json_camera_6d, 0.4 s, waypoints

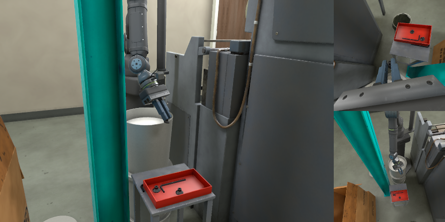R -1 21 919, 47 87 -13, -63 23 -74, 11. Camera 481, 2 -95 -32
{"arm": {"position": [-0.001, 0.021, 0.919], "rotation": [0.615, -0.429, -0.661, -0.632, 0.234, -0.739], "gripper": 0.011}}

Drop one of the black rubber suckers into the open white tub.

{"arm": {"position": [-0.043, -0.007, 1.000], "rotation": [0.629, -0.414, -0.658, -0.621, 0.241, -0.746], "gripper": 0.008}}
